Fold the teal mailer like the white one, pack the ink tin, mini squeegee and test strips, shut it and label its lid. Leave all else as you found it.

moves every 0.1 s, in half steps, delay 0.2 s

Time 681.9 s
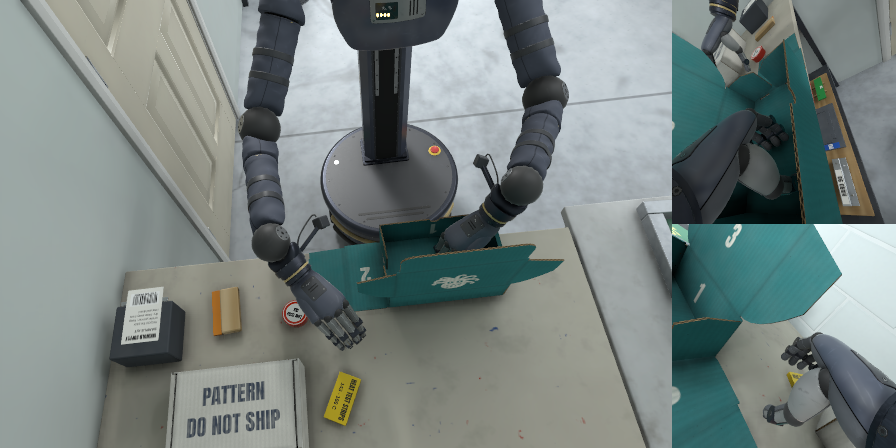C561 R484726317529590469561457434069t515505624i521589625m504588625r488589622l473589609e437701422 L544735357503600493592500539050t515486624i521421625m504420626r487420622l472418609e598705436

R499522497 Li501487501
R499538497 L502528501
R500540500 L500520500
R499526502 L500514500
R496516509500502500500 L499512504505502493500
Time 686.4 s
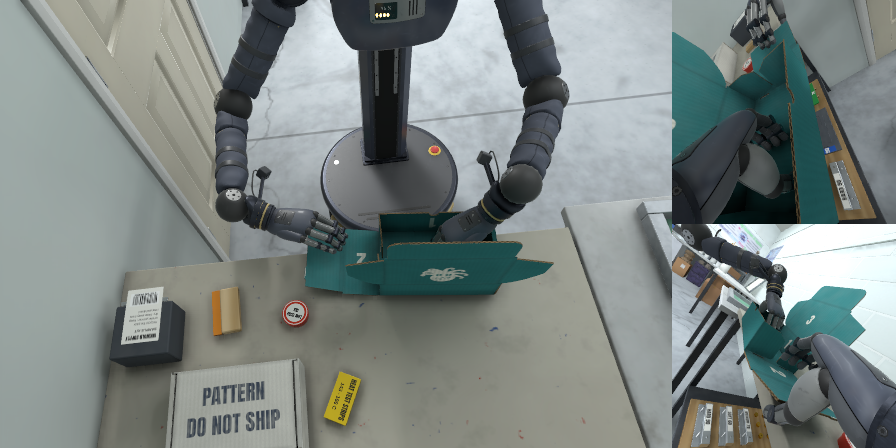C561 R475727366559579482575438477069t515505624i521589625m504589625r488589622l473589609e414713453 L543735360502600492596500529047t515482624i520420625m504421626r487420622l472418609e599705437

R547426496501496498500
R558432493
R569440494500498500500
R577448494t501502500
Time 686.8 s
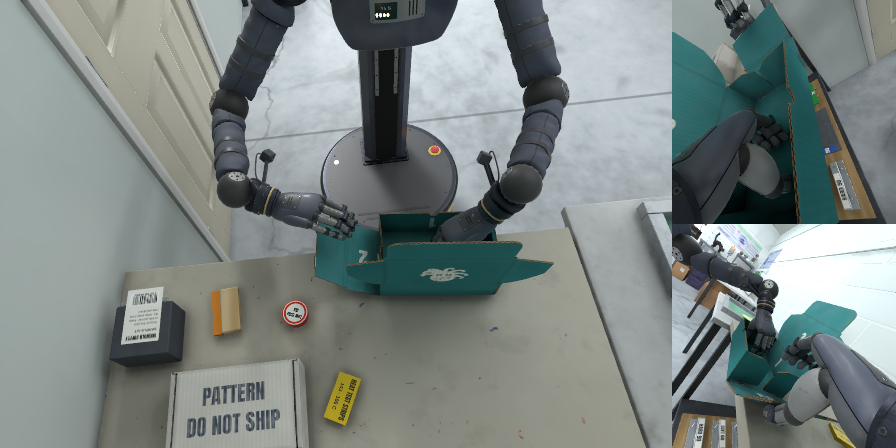C561 R482712366560578483575438478069t515505624i521589625m504589625r488589622l473589609e414710449 L543735360502600492596500529047t515482624i520420625m504421626r487420622l472418609e599705437

R582462493502498501500
R585474493
R582492493500498500500
R573506492t501502501
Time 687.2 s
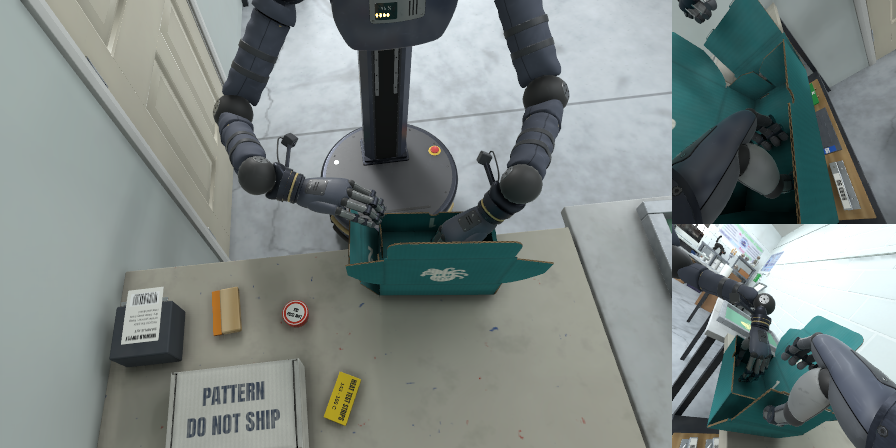C561 R499700366559579484576439479069t515504624i521589625m504589625r488589622l473589609e421708439 L543735360502600492596500529047t515482624i520420625m504421626r487420622l472418609e599705437

R561518493
R545520494e519506494
R507512497501500498500
R467498502499500497500t501503500
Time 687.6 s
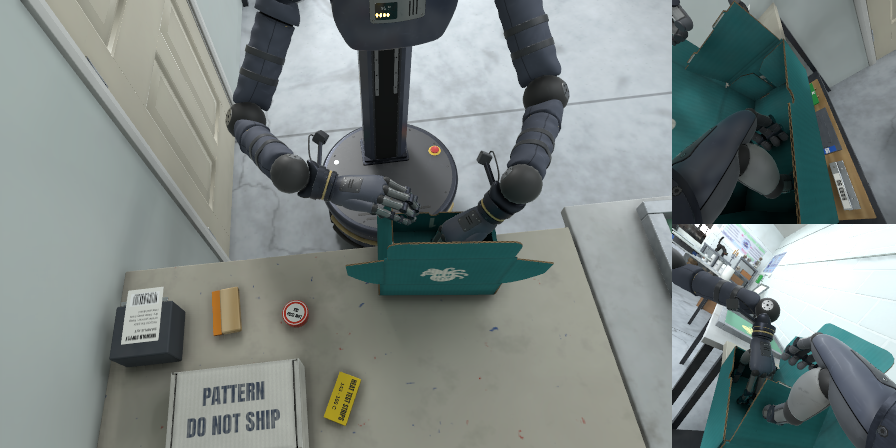C561 R512700365560579484576438480069t515504625i521589625m504589625r488589622l473589609e427709435 L543735360502600492596500529047t515482624i520420625m504421626r487420622l472418609e599705437

R430492503499500494500
R407490502499500494500
R393496497500502493500
R390504495500502493500
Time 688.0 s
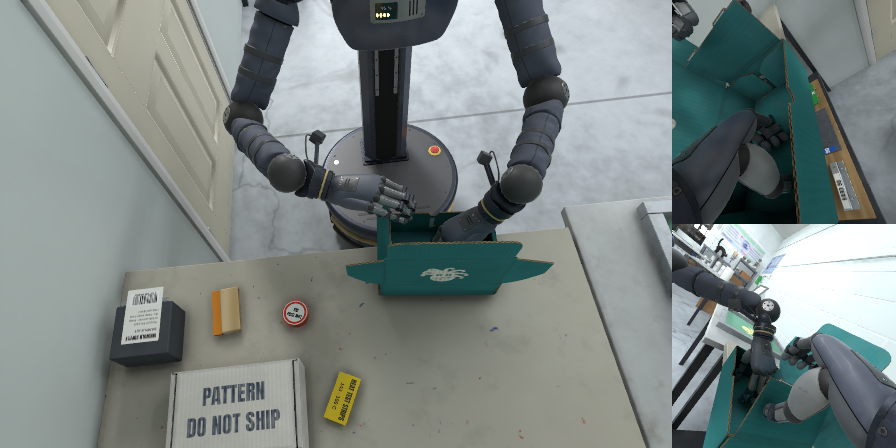C561 R505700366561577484575436480067t515506625i521589625m504589625r488589622l473589609e420709440 L543735360502600492596500529047t515482624i520420625m504421626r487420622l472418609e599705437

R390514495498502492500t500499499
R391522493498502492500
R395538491498502492500
R403554487498502492500t499499500
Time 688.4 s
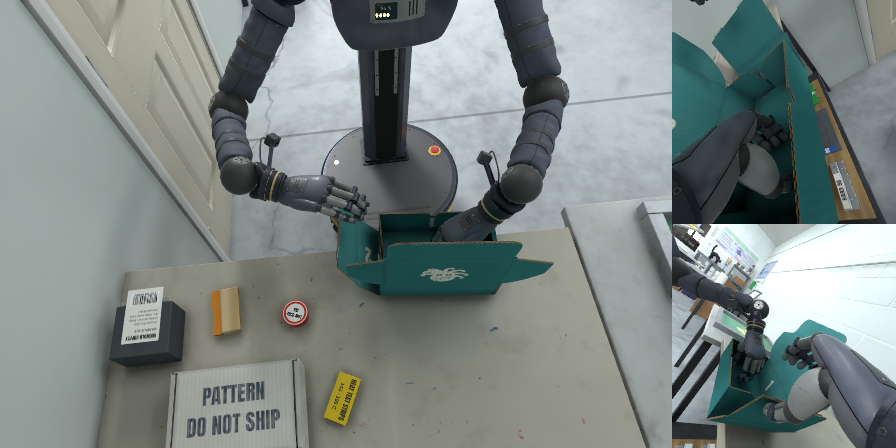C561 R484700367565574482571433480067t516507625i521589625m504589625r488589622l473589609e414708446 L543735360502600492596500529047t515482624i520420625m504421626r487420622l472418609e599705437

R421572485498500492500
R441582484498500492500
R471588482498498492500
R501586481499496494500
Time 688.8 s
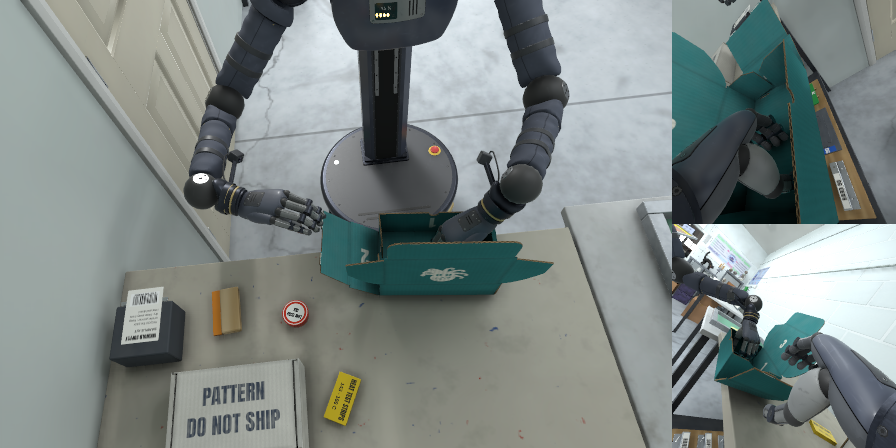C561 R464709365569569480566428481068t515505624i521589625m504589625r488589622l473589609e412710452 L543735360502600492596500529047t515482624i520420625m504421626r487420622l472418609e599705437

R542552481501494496500e531510475
R573510482499490497500
R583488484498488499500
R581484485500486500500
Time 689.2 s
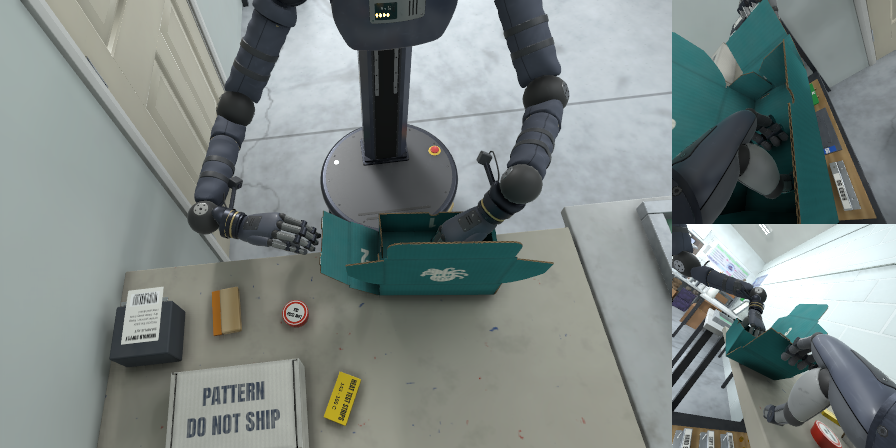C561 R463725362574565481562424483068t515505624i521589625m504589625r488589622l473589609e418713449 L543735360502600492596500529047t515483624i520420625m504421626r487420622l472418609e599705437

R575482486502486501500
R572482486502484501500
R569486487500486500500
R566490489500490500500
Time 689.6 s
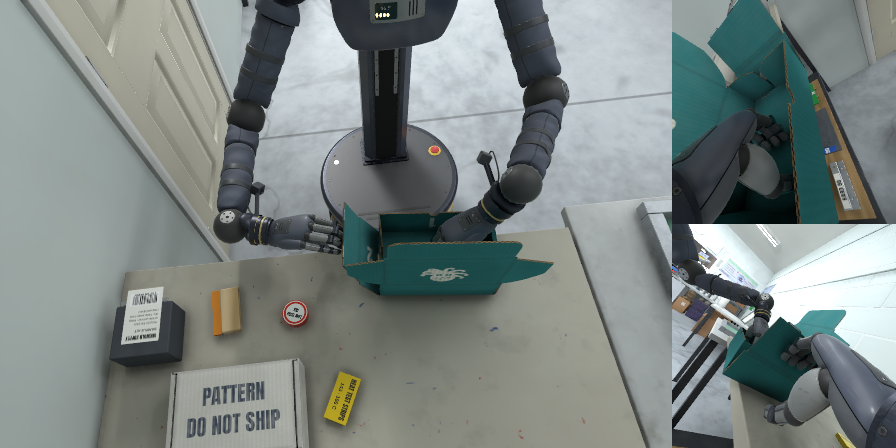C561 R482720360576564489563423491068t515505624i521589625m504589625r488589622l473589609e427713440 L543735360502600492596500529047t515482624i520420625m504421626r487420622l472418609e599705437

R562494491500494500500
R559496492i501501500
R558498493500498500500e521500490
R555500494
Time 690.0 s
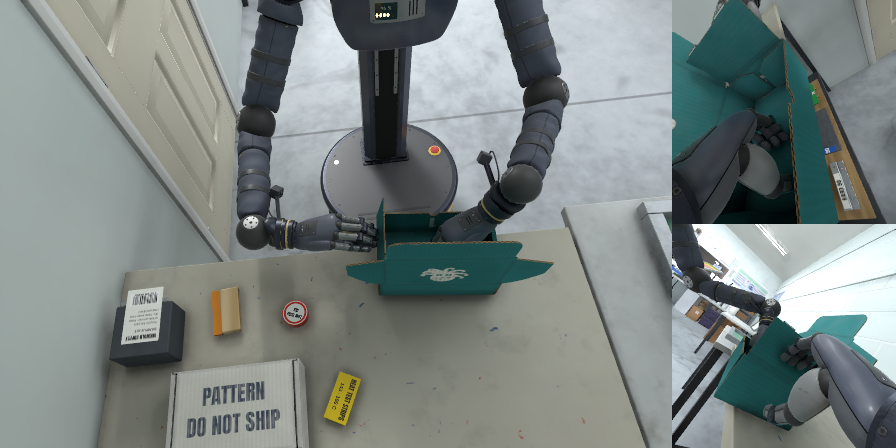C561 R495718359577564494564423496068t515505624i521587625m504589625r488589622l473589609e434713435 L543735360502600492596500529047t515483624i520420625m504421626r487420622l472418609e599705437

R535502495i500503500
R515504496502500501500i500501500
Rm500501501
Ri500499500
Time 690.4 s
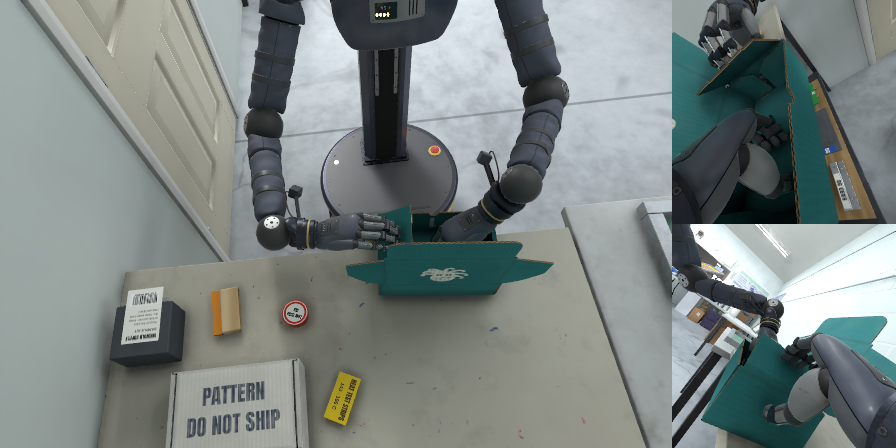C561 R504717359577564495564423496068t515505624i521589625m504588625r488589622l473589609e436713434 L543735360502600492596500529047t515482624i520420625m504421626r487420622l472418609e599705437

R503506495501500503500t500506500i500495500m500496501r500496500l499497500
R506510495501500516500i500494500m500495500l499496500
R509514494503498531500t500506500i500494500r500495500l499498500
R509514494503498538500t500505500i500495500m500495500r500495500l499501499
